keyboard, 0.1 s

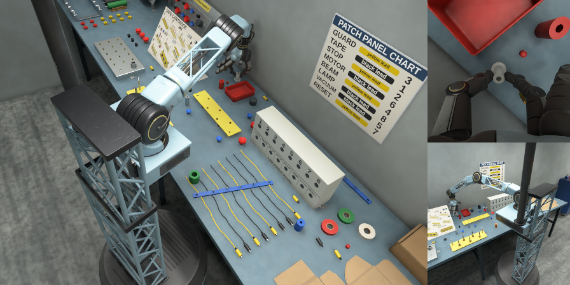R 218 1177 1562, 0 100 0, -99 0 14, 20, tips 0 -22 176, 30 122 159, 0 21 178, -30 122 159. Base. Camera 1228, 5 76 65, 100 -6 0

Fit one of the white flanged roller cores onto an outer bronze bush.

> r3 x16 thumb 0 3 -2 index 0 -5 4 middle 0 -5 -3 ring 0 -5 4
